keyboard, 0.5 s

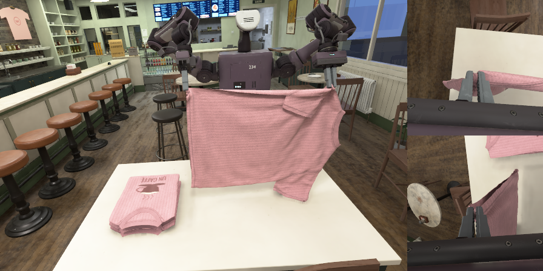R -82 198 876, 1 89 -46, 0 46 89, 3. L 473 224 880, 1 88 -47, -100 0 -1, 7. Base. Camera 752, -3 42 91, 100 7 0

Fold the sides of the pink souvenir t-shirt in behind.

R> f34 w42 i9 z2 L> f34 w42 i9
